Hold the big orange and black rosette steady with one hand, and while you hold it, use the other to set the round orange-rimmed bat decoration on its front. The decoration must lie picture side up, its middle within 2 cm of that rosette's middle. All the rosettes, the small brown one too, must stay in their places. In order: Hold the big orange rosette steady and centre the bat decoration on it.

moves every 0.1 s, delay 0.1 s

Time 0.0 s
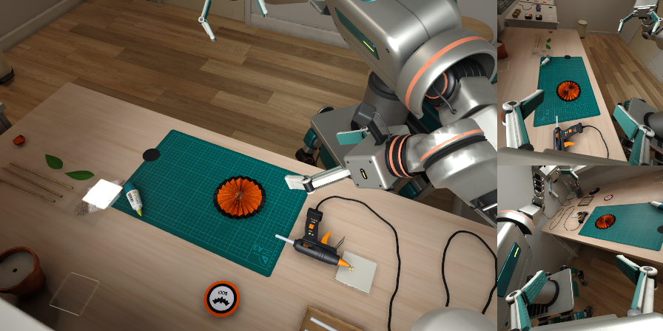C551 R494634482541559431409530471144e484652587 L532635363444564553570503571144e633647327

hold
R500502496500501500500 L497502498
R499505489500502501500 L493504494
R498511477499504502500 L485509488
R497517464499507504476 L476513482500500500493
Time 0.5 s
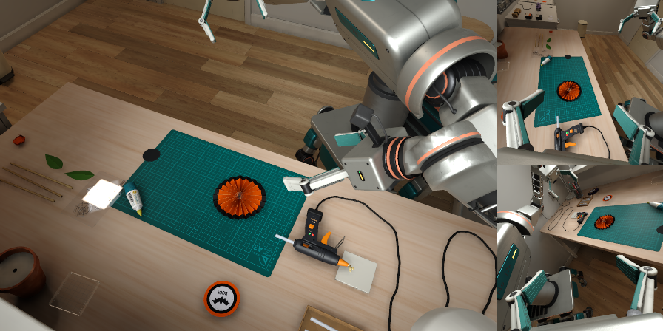C551 R494635479540560430408529473144e484652587 L531635362444564553570503571144e633646327

R497522454498509505500 L470518476500499500500e499478497
R496525448498511506500 L466521471500497501500e491490497
R496527444498512506476 L464523468500493501492e483504497
R496528441498512507500 L463525468501487502500
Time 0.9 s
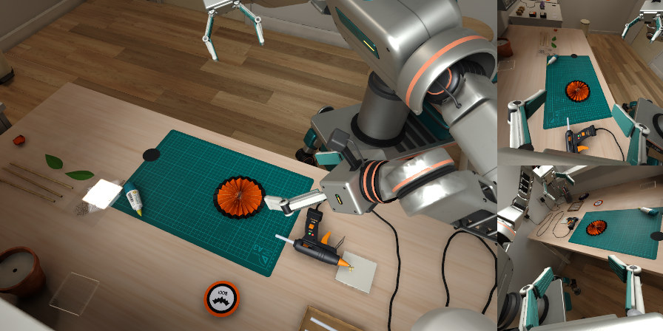C551 R493643464529561426405524482116e482655579 L521641354444564552569502572133e633639326

R495529438497513507465 L463526467501482502492
R495528438497513507500 L467526467501479502500
R496528438497513507465 L471528466501478502493
R495530437497513507500 L474533465501477502500
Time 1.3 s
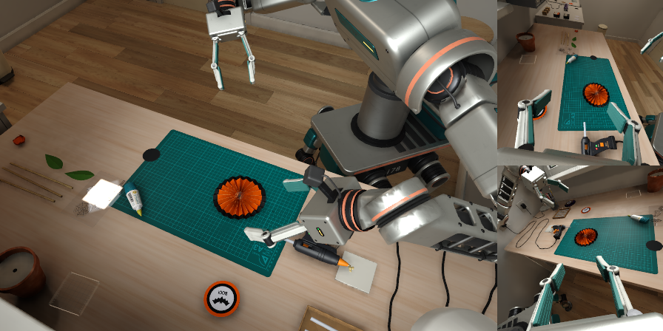C551 R491652444514560422401516495068e480660566 L510650343434563541554502584118e629644326

R495530437497513507466e504518452 L478535465501477502492e506519505
R496530438497513507500 L482536465501478503500
R495532439497513507466 L483537465502478503492
R495535440498513508500 L483539466502478502500
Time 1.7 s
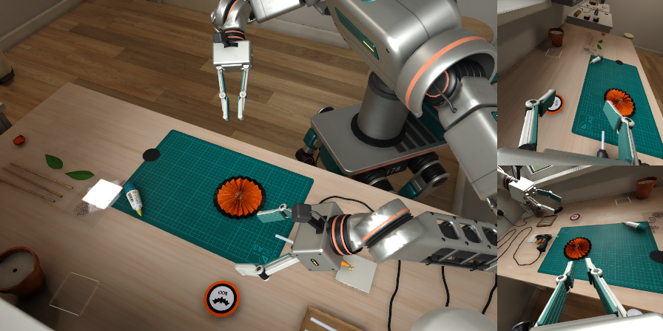C551 R490663423499559419401509508020e481665550 L502662331424561524531502595103e630649327

R495536444498513507500 L483538469501478502500
R496536449498512507500 L484534472501480502500
R497534458498510505500e509506470 L485530477500485502500
R498528469e504498481 L487523483500491501500
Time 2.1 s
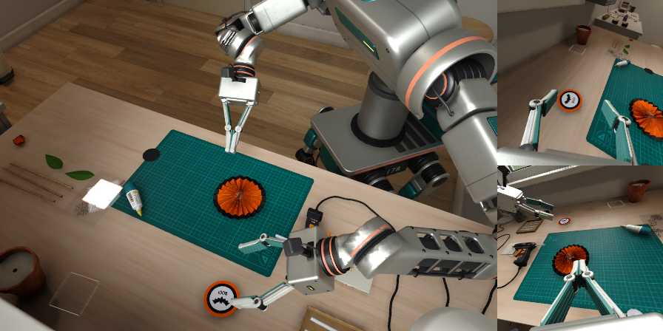C551 R489675404483557419402502522000e485671535 L497674320420559507508500600100e630656329

R498520481e500495490 L491516488
R499511491499501501500
hold
hold
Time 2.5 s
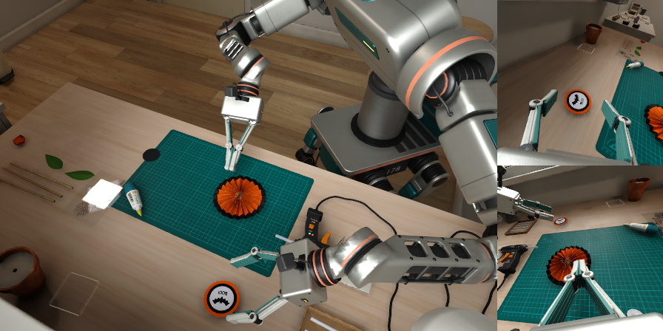C551 R488681398479555419403500525000e486670529 L494680317419559502503500600100e628661330

hold
hold
R500501500
R500505500
R500510500
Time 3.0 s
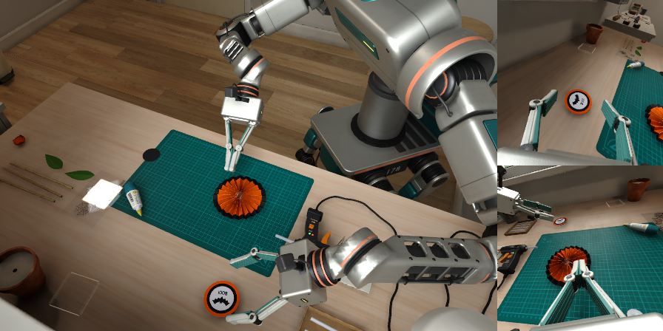C551 R488681398479555419403500525000e486671529 L494680316419559502503500600100e628661330

R499515500
R499516499
R499515499
R500513500
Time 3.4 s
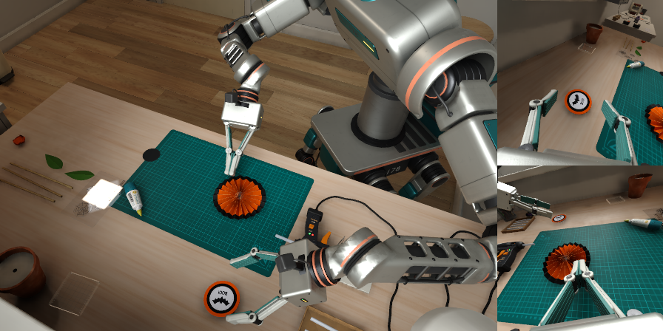C551 R488686397479555419403500525000e487673530 L494680317419559502503500600100e628661330

hold
R500504500
hold
hold
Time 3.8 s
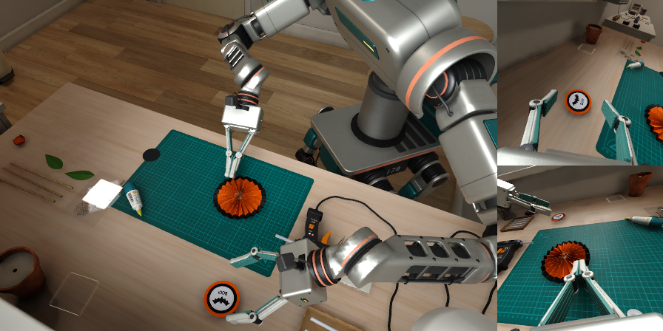C551 R488688397479554419403500525000e487674531 L494679317419558502503500600100e628661330

hold
hold
Re492485501 L495505500
L491511500
R500503500 L485518500
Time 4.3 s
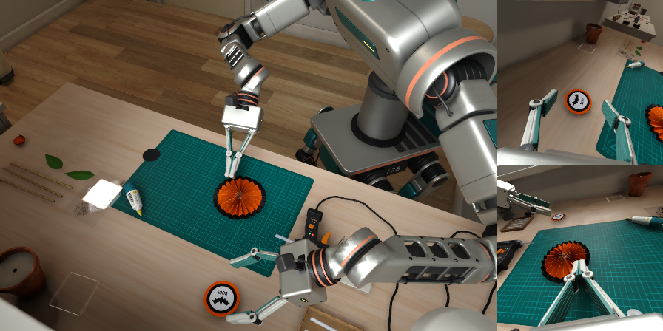C551 R488688397479554419403500525000e487673531 L494680317419559502503500600100e628661330

L483523501
L484520500
L488516501
R500502500
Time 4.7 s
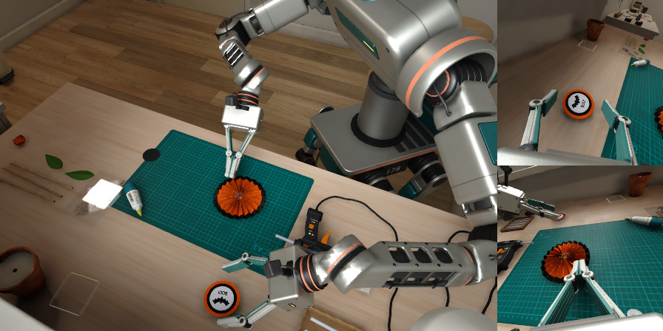C551 R488688397479554419403500525000e485670531 L489687317419559503503500600100e623666331

hold
L499501500
L499500500500500500471
hold
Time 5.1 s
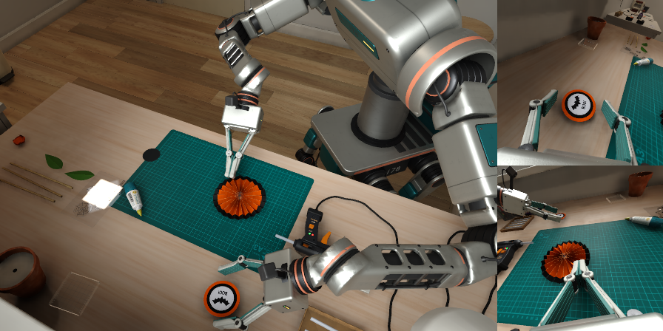C551 R488688397479554419403500525000e485670531 L487689317419559502503500600100e621668332

hold
hold
hold
L500497500
L501492500500500500495
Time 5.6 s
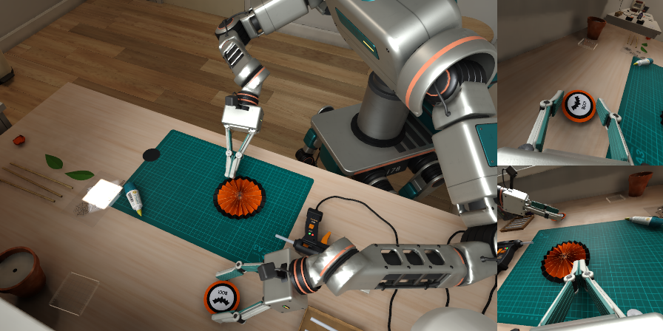C551 R488688397479554419403500525000e485670531 L487689317419559502503500600074e621668332

L501485502
L501482504
L501483506
L500487507
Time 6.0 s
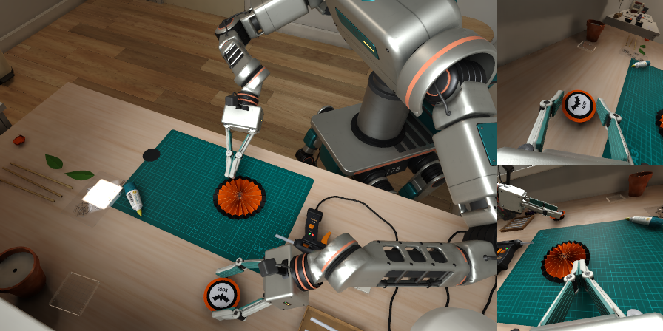C551 R488688397479554419403500525000e485670531 L487685317419559502503500600074e621666331

hold
L500497503
hold
hold
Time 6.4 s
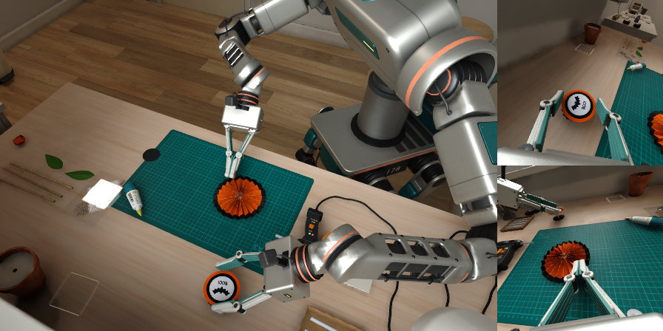C551 R488688397479554419403500525000e485670531 L487681319419559502503500600074e621664331

hold
L501500507
L502500515500502500500
L504499530500504500500
L506499542500506500500e507503502
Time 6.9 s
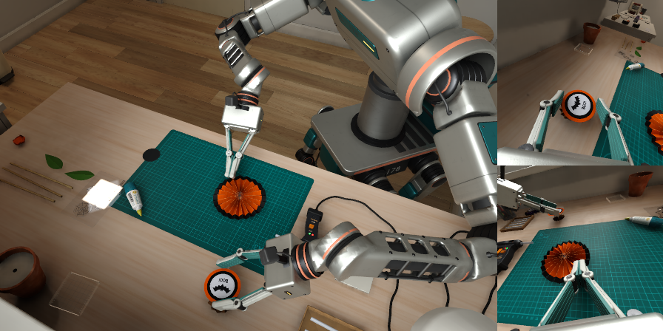C551 R488688397479554419403500525000e485670531 L488681321419559503503500600074e622664331

L508499554500507500500
R500503500 L509499562501508500500
L509499566501509500500
L509499567501509500500
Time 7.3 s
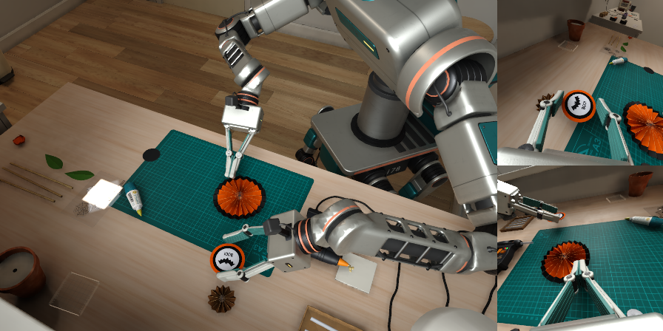C551 R488688397479554419403500525000e485670531 L490681338419558508510500599074e624665331

L509499567500509500500
L509500567500509500500
L509501566500509500500
L508504563501509500500
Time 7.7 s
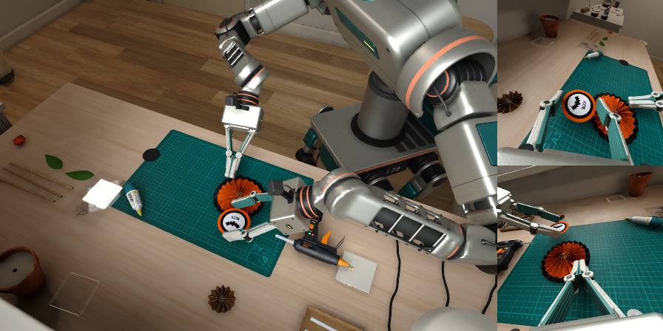C551 R488688397479554419403500525000e485670531 L493680360420558516520501598074e624667332

L506510551
L504516537501504500500
R500502500 L502518522
L500516512500501500518
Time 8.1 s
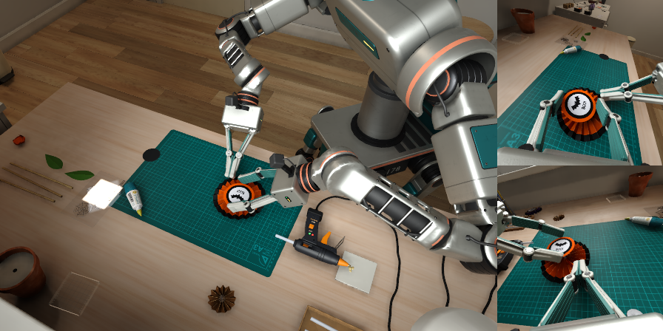C551 R488688397479554419403500525000e485670531 L495683378422558522527500596074e620672334

L499510505
hold
L500502500
hold
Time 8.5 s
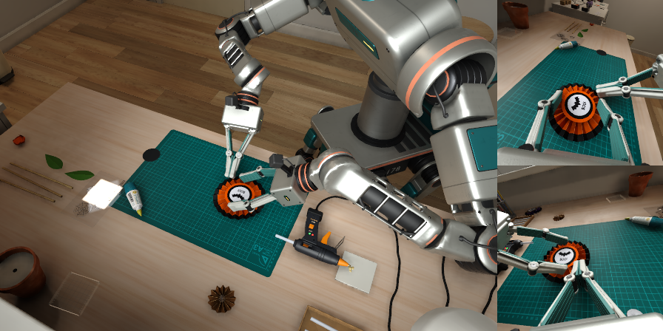C551 R488688397479554419403500525000e485670531 L495687381422558523528500596089e620674335

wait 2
R500503500
hold
R500502500
hold
R500503500
hold
R500500500 L501496500
R500495500 L503489499
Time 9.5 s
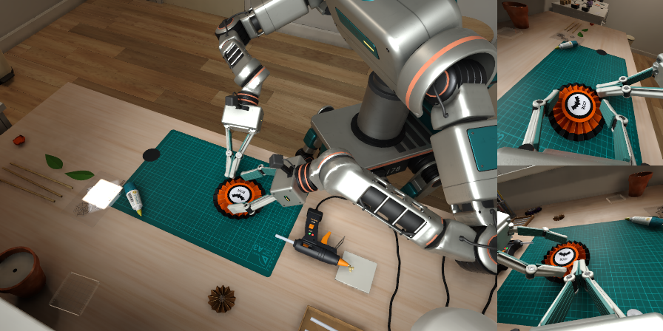C551 R488688397479554419403500525000e485670531 L495687381422558523528500596093e620674335

R501485502 L509478497
R502473506 L517467494
R504467515500500500531 L528461491
R507466526 L536461489e535461489
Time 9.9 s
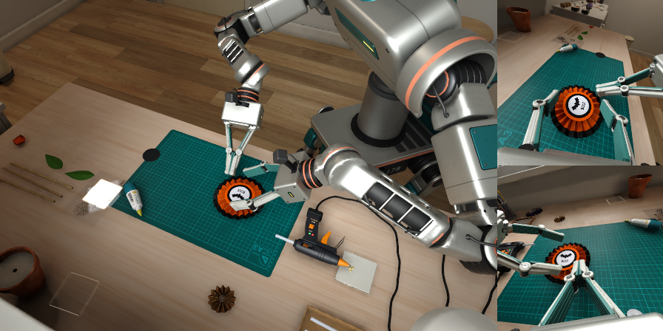C551 R488684398479555419403500525000e484667531 L498681381422558523528500596093e622670333

R509469533501500500540 L536467490e537465493
R510472535501500500540 L530475493500501499500e530477497
R509478530500500500540 L520485495e520487500
R506484523500500500538
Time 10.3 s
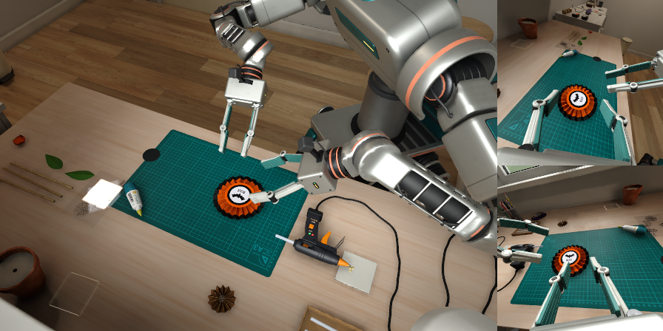C551 R491673408478555419403500526054e480661538 L509669377422558523528500596093e633659330

R504490515
R502495508
hold
L500500500
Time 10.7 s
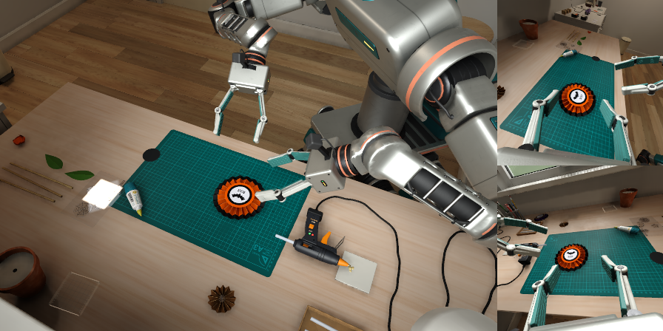C551 R492668414478555419403500526092e479659542 L512667376422558523528500596093e636657331

hold
hold
hold
hold
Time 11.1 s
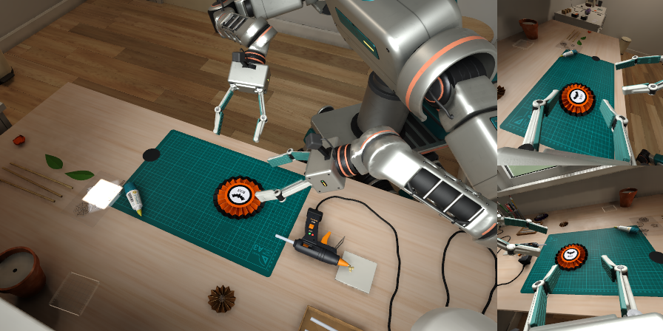C551 R492668414478555419403500526092e479658542 L512667376422559523528500596093e636657331

hold
hold
hold
hold
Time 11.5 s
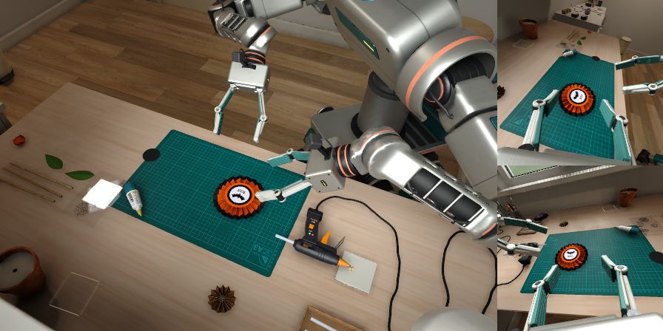C551 R492668414478555419403500526092e479658542 L512667376422559523529500596093e636657331

hold
hold
hold
hold
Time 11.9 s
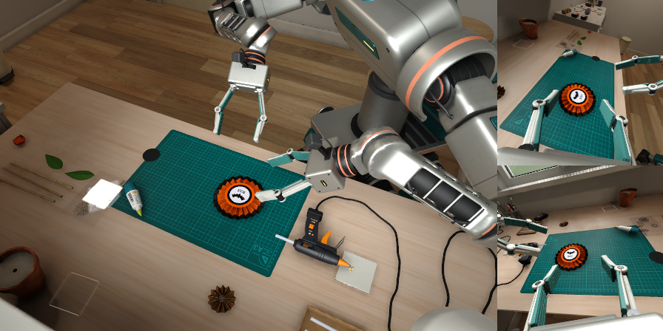C551 R492668414478555419403500526092e479658542 L512667376422559523529500596093e636657331

done
